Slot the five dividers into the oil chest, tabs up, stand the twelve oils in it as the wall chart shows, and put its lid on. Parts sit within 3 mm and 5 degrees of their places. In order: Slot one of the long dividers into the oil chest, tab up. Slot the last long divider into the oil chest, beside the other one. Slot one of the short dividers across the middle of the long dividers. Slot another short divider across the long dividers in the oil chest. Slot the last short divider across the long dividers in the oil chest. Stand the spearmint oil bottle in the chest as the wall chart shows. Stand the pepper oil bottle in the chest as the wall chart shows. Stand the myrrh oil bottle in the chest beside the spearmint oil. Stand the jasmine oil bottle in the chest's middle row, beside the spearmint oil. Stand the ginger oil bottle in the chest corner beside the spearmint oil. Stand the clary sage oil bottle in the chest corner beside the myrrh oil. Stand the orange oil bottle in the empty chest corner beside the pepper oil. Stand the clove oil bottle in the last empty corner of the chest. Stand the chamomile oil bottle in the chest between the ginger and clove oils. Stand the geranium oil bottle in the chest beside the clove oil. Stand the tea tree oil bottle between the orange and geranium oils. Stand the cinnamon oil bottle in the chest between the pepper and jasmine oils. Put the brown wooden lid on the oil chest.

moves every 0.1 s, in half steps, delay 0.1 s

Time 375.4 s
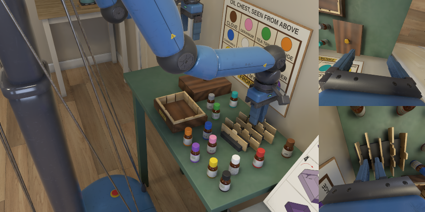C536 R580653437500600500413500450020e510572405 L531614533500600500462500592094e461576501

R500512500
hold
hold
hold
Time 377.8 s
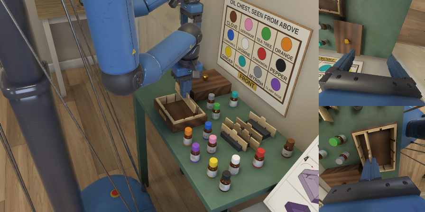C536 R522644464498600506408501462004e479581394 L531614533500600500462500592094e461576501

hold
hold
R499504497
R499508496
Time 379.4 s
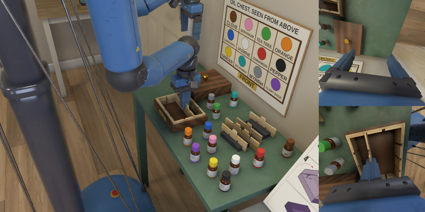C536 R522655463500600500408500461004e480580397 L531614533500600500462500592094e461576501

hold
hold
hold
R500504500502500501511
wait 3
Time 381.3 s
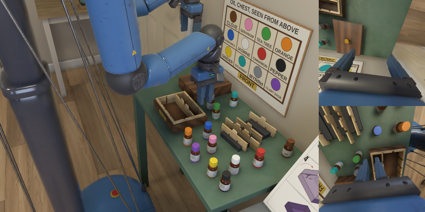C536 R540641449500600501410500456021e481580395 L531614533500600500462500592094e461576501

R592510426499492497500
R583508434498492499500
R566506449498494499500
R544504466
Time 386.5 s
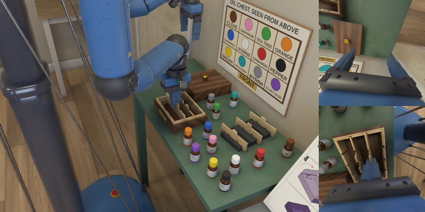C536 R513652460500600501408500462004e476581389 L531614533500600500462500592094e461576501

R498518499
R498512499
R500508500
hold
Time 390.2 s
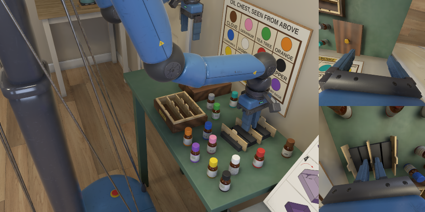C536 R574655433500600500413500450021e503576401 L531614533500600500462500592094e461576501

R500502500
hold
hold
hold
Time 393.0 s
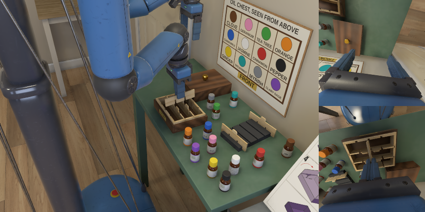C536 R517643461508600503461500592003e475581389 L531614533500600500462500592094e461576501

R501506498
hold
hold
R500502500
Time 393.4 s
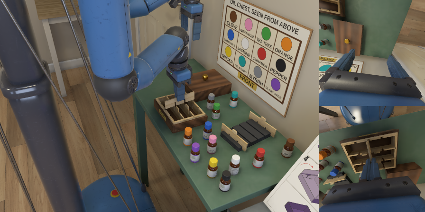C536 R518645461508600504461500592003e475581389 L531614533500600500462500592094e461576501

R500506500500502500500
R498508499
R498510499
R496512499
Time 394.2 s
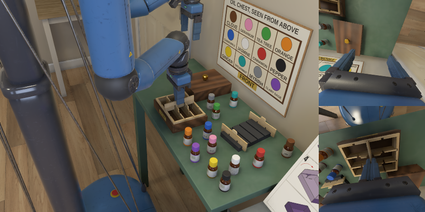C536 R518649461506600503462499592003e476581390 L531614533500600500462500592094e461576501

R501524498495500509500
R501522498
R498520499
R498514499
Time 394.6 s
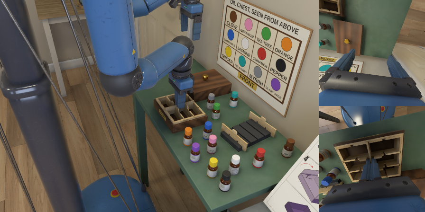C536 R518655461501600500462500592003e478581393 L531614533500600500462500592094e461576501

R498508499
hold
hold
R500502500500500500511
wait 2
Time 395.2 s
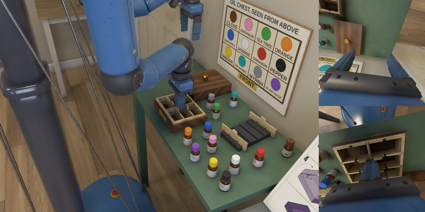C536 R518655461500600500462500592003e478581394 L531614533500600500462500592094e461576501

hold
hold
R500500500
R498490499
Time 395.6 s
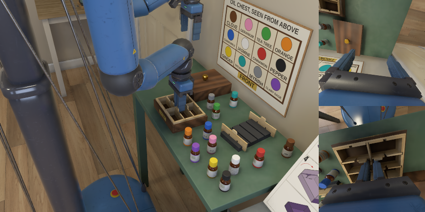C536 R518656461500600500462500592014e478581394 L531614533500600500462500592094e461576501

R498472499
R507450498500492500506
R518428495500480500500
R539434489500466500500
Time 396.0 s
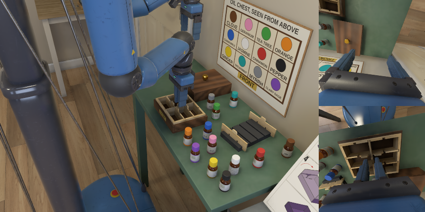C536 R519647461500600500457500590020e478581393 L531614533500600500462500592094e461576501

R562462482500452500500
R577486476500444500500
R581500475498442499500
R583504476498442499500
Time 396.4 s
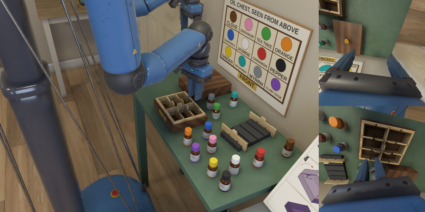C536 R533640457500600501427499569020e480580395 L531614533500600500462500592094e461576501

R583504476500442500500
R581504475501442498500
R581506475499442497500
R581506475499442497500
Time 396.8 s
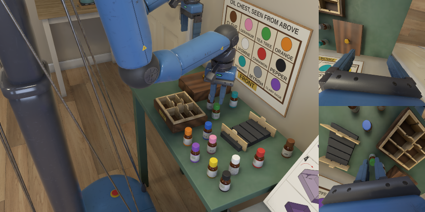C536 R553642451500600500403500525020e491579401 L531614533500600500462500592094e461576501

R583504476501442498500
R581504475500442500500
R581504477498442499500
R581504477499442497500
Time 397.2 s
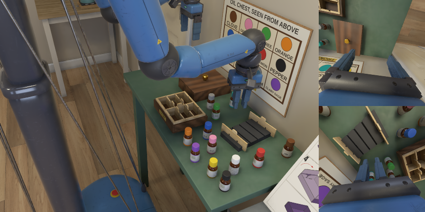C536 R569643446499600501401499486020e500576404 L531614533500600500462500592094e461576501

R581504477501444498500
R567502479500458500500
R547500485501478498500
R526500491499490497500
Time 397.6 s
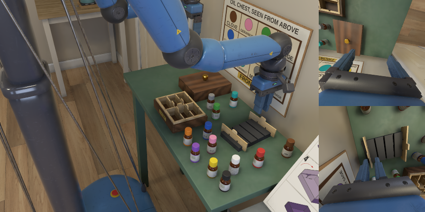C536 R585644441499600500412500452020e513570407 L531614533500600500462500592094e461576501

hold
R503498499
hold
R500500500
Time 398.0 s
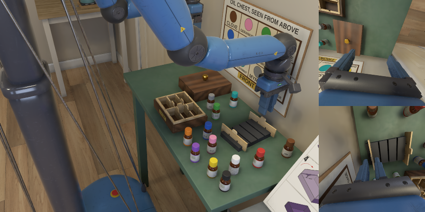C536 R588644440500600500414500450020e516569408 L531614533500600500462500592094e461576501

R499508502
R499522502
R499536502
R499546502
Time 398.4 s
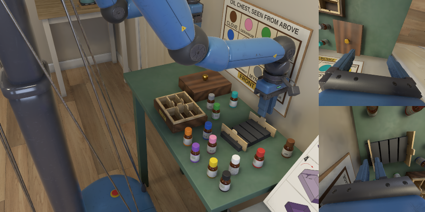C536 R588649441500600500413500450020e518568409 L531614533500600500462500592094e461576501

R499542502
R498532499
R500518500502502501480
hold
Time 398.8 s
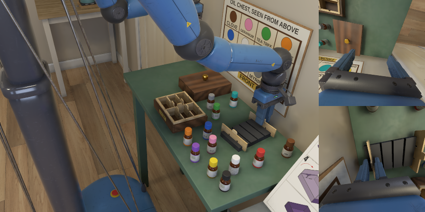C536 R587656441500600500413500450020e520566410 L531614533500600500462500592094e461576501

hold
hold
hold
hold
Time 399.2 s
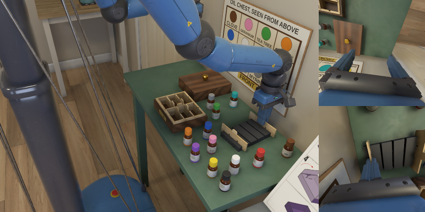C536 R587656441500600500413500451003e521566410 L531614533500600500462500592094e461576501

R500492500
R500476500
R498448499
R493418502
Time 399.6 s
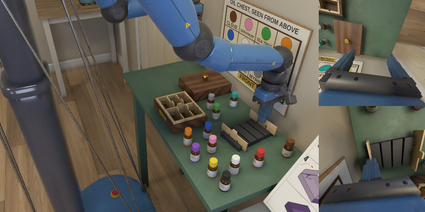C536 R588650441500600501413500451003e518568409 L531614533500600500462500592094e461576501

R472418510500510500500
R445442521500530500500
R426470529502548501500
R416488535504556499500
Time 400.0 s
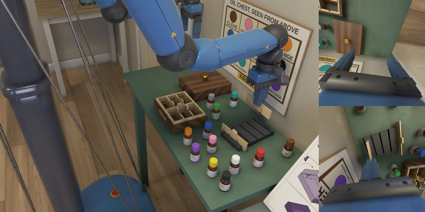C536 R579637444501600501406501465003e510572407 L531614533500600500462500592094e461576501

R414498534504560499500
R416502535504560501500
R416502535504560501500
R417500533504560501500
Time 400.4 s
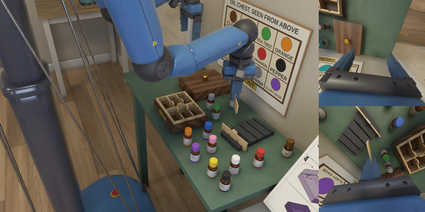C536 R558636453503600503401502515003e493578402 L531614533500600500462500592094e461576501

R417500533504560499500
R417500533504560499500
R417500533504558501500
R417500533504560501500
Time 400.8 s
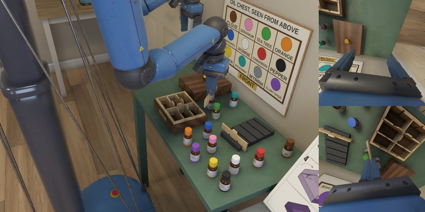C536 R542636459505600504415502553003e485580399 L531614533500600500462500592094e461576501

R417500533504560501500
R418500533504560499500
R419510531504554499500
R425522531504542501500
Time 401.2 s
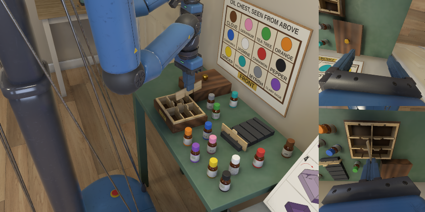C536 R524637466508600504447501585003e479580395 L531614533500600500462500592094e461576501

R445532523501526503500
R474536511
R493528502
R500512500
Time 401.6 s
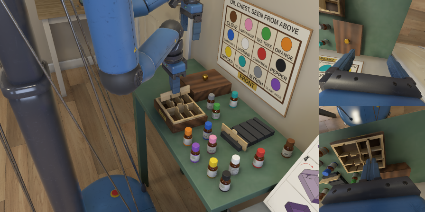C536 R514644470508600503462500592003e478581395 L531614533500600500462500592094e461576501

hold
hold
hold
R500504500
R499508502
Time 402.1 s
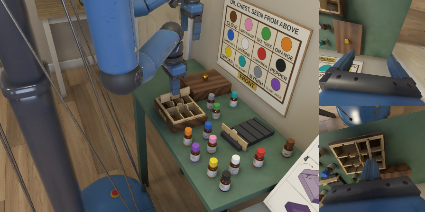C536 R514644470508600503462500592003e478581395 L531614533500600500462500592094e461576501

R497510501
R498510499
R497510497
R496512499
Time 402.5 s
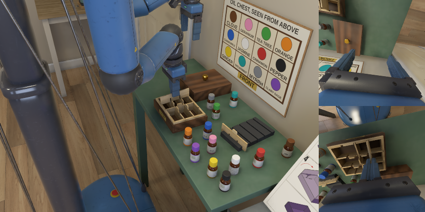C536 R514646470508600503461500592003e478581395 L531614533500600500462500592094e461576501

R498514499498500506500
R500518500496500511500
R500522500495502511500
R500522500496500507500
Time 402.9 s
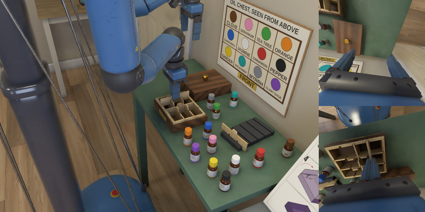C536 R514650470503600502462500592003e480580398 L531614533500600500462500592094e461576501

R500522500499500504500
R500520500
R500512500
R500506500
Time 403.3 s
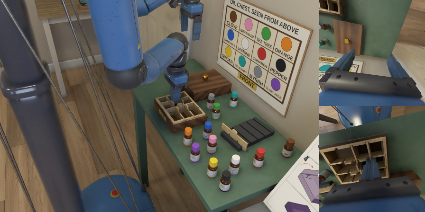C536 R514655470500600500462500592003e480580399 L531614533500600500462500592094e461576501

hold
hold
R500504500500500500511
hold
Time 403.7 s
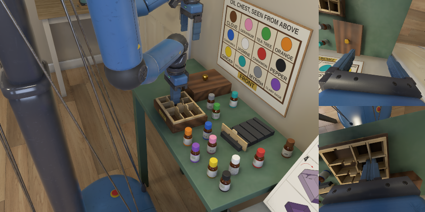C536 R514655470501600500462500592003e480580399 L531614533500600500462500592094e461576501

hold
hold
R500494500
R500480500
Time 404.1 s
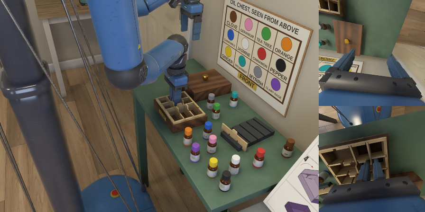C536 R514656470500600500462500592014e480580399 L531614533500600500462500592094e461576501

R501464498500498500506
R507442492500486500500
R515430484500472500500
R531446468500458500500
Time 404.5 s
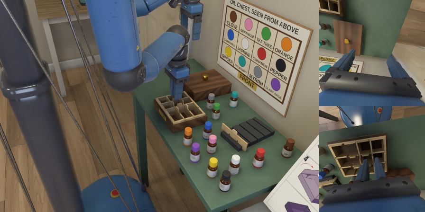C536 R516643469501600501452499588020e479580397 L531614533500600500462500592094e461576501

R544472453497448501500
R552492447498442499500
R554502448500442500500
R553506445498442499500
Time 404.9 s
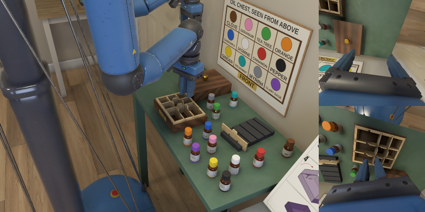C536 R525640459500600501424499565020e479581394 L531614533500600500462500592094e461576501

R555506446499442497500
R554506448499442497500
R552506447498442499500
R553506445500444500500
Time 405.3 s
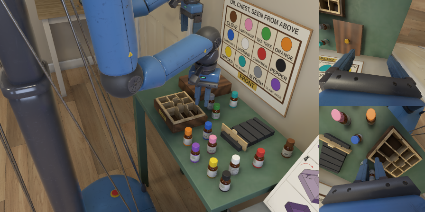C536 R537641447500600500403500525020e479581392 L531614533500600500462500592094e461576501

R555504446500444500500
R555504446499442497500
R554506448499442497500
R552506447498444499500
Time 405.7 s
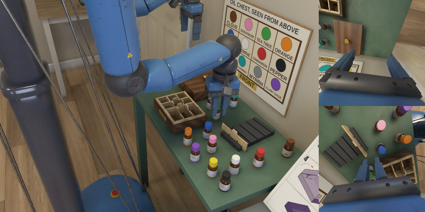C536 R549643435500600501402500482020e481581393 L531614533500600500462500592094e461576501

R551504449499448497500
R540504460499464497500
R525502472500484500500
R514500488500494500500
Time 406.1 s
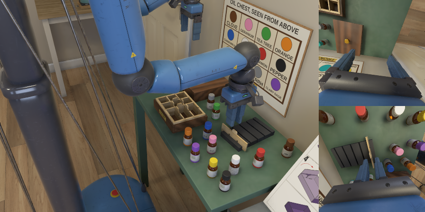C536 R559644425500600500413500451020e485580393 L531614533500600500462500592094e461576501

hold
hold
R498500499
R498502499
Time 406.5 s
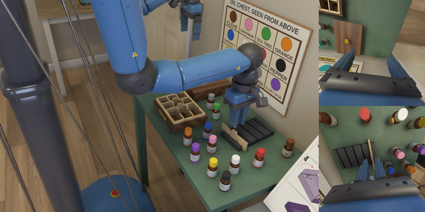C536 R560644425500600500413500450020e486580394 L531614533500600500462500592094e461576501

R497514501
R499530502
R499544502
R499548502
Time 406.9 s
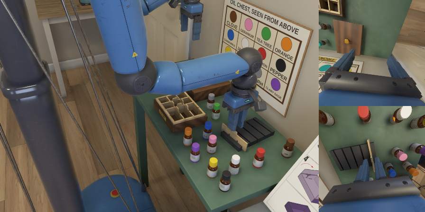C536 R560649425500600500413500450020e486580394 L531614533500600500462500592094e461576501

R500538500
R500526500500500500480
R500512500
hold
